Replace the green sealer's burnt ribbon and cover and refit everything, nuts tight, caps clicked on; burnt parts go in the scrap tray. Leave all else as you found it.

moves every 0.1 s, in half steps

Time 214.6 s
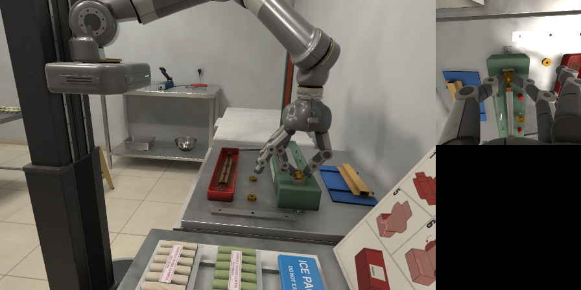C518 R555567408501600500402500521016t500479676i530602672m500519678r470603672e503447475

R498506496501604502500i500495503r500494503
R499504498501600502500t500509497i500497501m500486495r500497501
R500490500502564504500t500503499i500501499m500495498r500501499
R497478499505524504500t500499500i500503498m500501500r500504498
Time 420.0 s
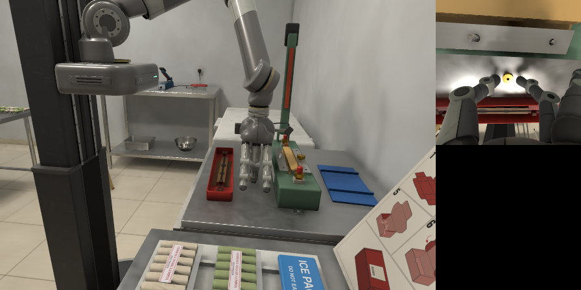C518 R531585438500600498488498401032t500471676i530625657m500526678r470625657e500436490

R500512500m500495500
R500506500t500504500m500495500e502508508
Rt500504500m500495500e502508508
Rt500504500m500495500
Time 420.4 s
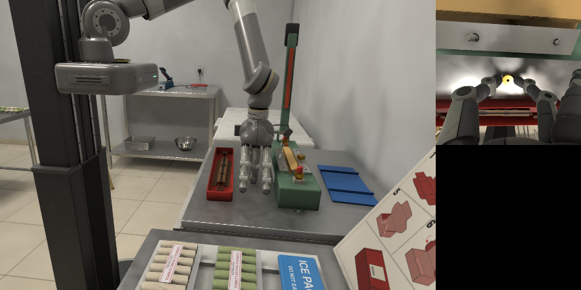C518 R531586438500600499488499401022t500475676i530625657m500520678r470625657e501438491

Rt500504500m500495500
Rt500501500m500498499
R499502498t500503499i500498502m500495498r500497503
R499490498t500505498i500493506m500492496r500493506
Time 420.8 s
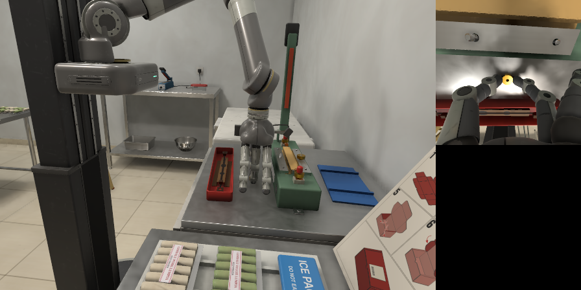C518 R531586438500600499488499401020t500476676i530624657m500519678r470625657e501438490

R499472498m500492497r500493506
R500440500t500506498i500492506r500492506
R500412500i500492506r500492506
R498400501500498500500i500492506r500492506
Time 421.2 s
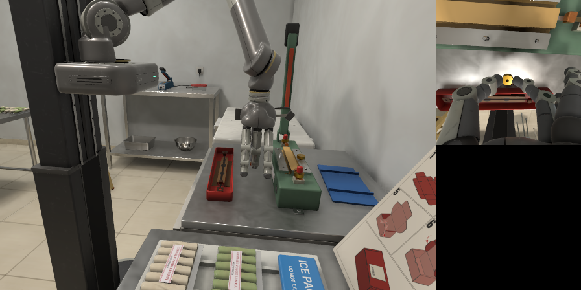C518 R531571438501600498488499401019t500476675i530614666m500518677r470614666e495429492

R501402502500490500500i500492505r500492505
R508424502499452503500i500492505r500492505
R518448504496414502500i500492504r500492505
R523470506498396501500i500492504r500492505e480464463
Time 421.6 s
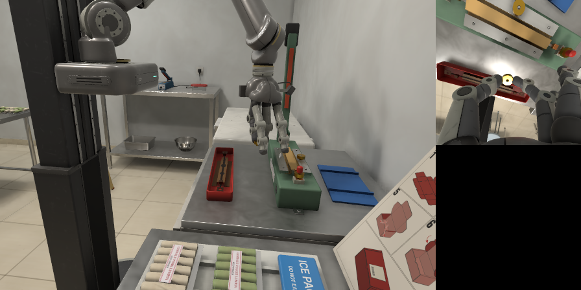C518 R532557439501600498523497403019t500476675i530605671m500518677r470605671e485416490

R522484507498392501500i500493504
R522494507500392500500i500493503
R523496508500394500500
R522498507499394498500
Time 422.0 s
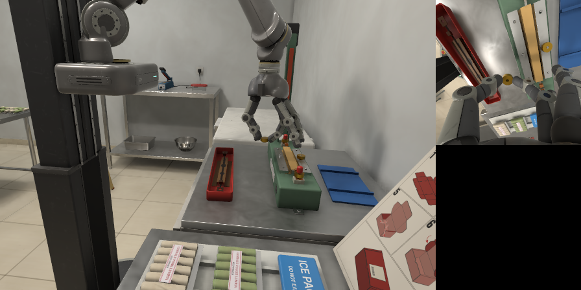C518 R537554440503600498588497452019t500476675i530596676m500518677r470599675e483410479

R522500507501394497500
R522498507501394497500e502492449
R522498507501392497500e503496455
R522500507502392499500e505498450
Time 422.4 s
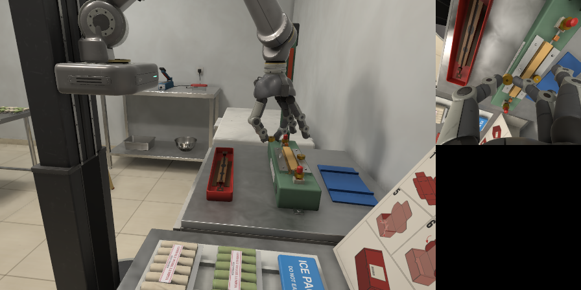C518 R542554442505600502594495533019t500476675i530595676m500518677r470599675e483408468

R522500507502394499500
R522500507502394499500
R522500507501394497500
R522502507502394499500
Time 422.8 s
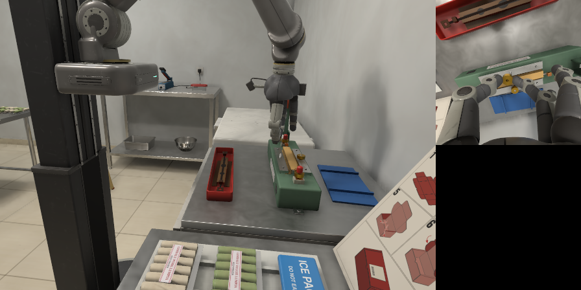C518 R547554443502600505540494592019t500476675i530595676m500518677r470599675e485409457

R522508507502396499500
R519528506502412499500e525526471
R514544504502434499500e533534480
R509536504502464499500e525526487
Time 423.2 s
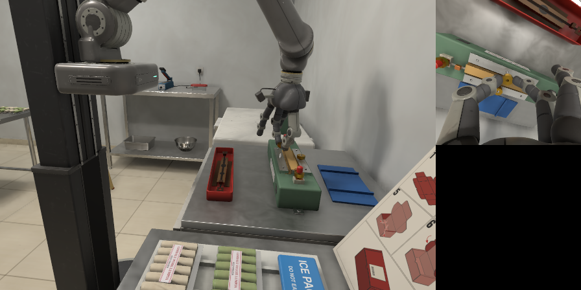C518 R551561445498600507471493595019t500476675i530595676m500518677r470599675e490415449

R503520501e512514493
R499510498e505506497
R497506499e504504498
R498504501500500500500e500502500
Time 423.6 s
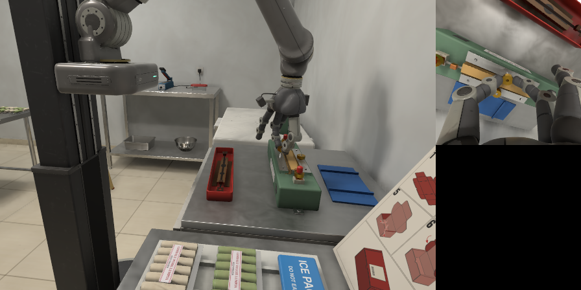C518 R551563445498600507469493595019t500476675i530595676m500518677r470599675e492417448

Re500502500
hold
hold
hold
R502502499
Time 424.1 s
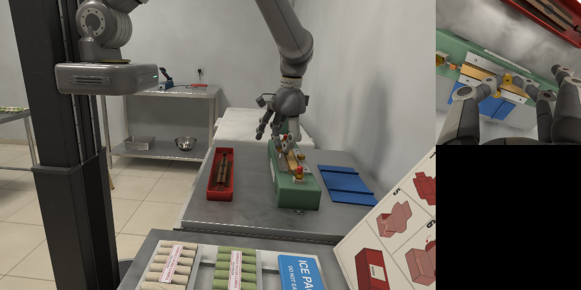C518 R551564445498600507469493595019t500476675i530595676m500518677r470599675e492417448

R501502497
R499504498
R499504498
R500504500
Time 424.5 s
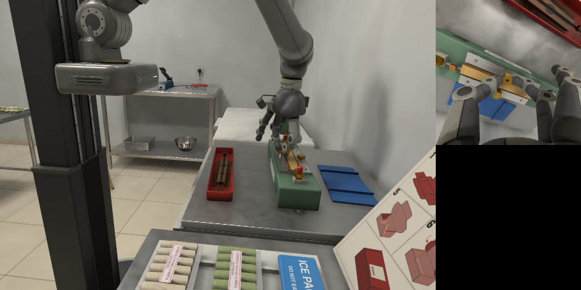C518 R551564445498600507469493595019t500476675i530595676m500518677r470599675e493417448

R500504500
R500506500
R500508500
hold
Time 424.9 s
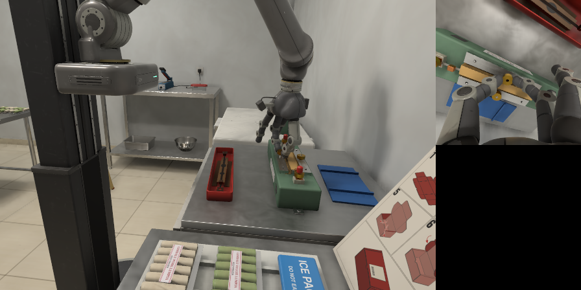C518 R552566445498600507469493595019t500476675i530595676m500518677r470599675e493418448

hold
hold
hold
hold
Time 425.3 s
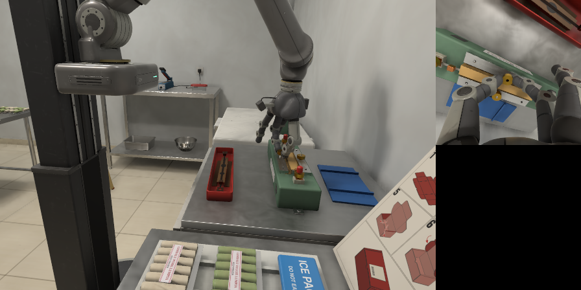C518 R552566445498600507469493595019t500476675i530595676m500518677r470599675e493418448

R500506500
R500512500500506500500
R500510500500548500500
R500504500500592500500t500505499m500495499
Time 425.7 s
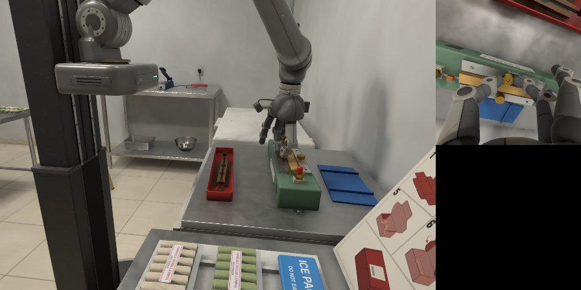C518 R551568445500600507494493600019t500477675i530595676m500519678r470599675e494419449

R500500500500610500500t500501500m500497499
R501498502498604501500t500498500m500499499
R501496502495566503500t500497500m500500499
R501494502491526505500t500501500i500530481m500498499r500525482
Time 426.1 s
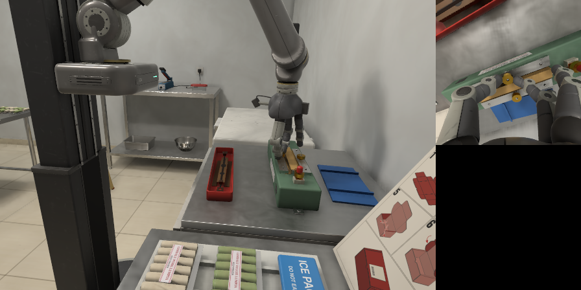C518 R552567445503600505552494585022t500475675i530595676m500520678r470599675e494418458

R501492502491506505500t500505499i500527484m500494498r500522485e501502540
R500490500495502503500t500507498i500510494m500490497r500508495e501502531
R500494500496502502500t500504499i500495504m500493498r500493505e500500516
Rr500492506
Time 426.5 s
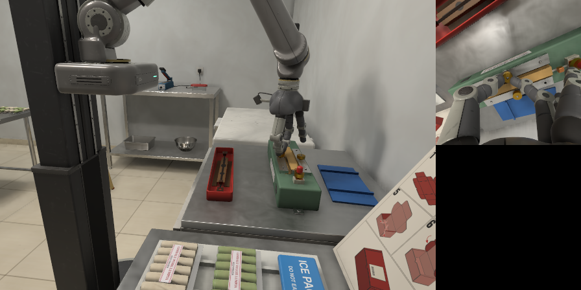C518 R552566445500600500556500583010t500480674i530614666m500514676r470613667e494418465

Rt500502500i500494504m500497499r500494504
Ri500496502m500496499r500493504
Ri500496503r500493504
R499504498i500493504r500492504
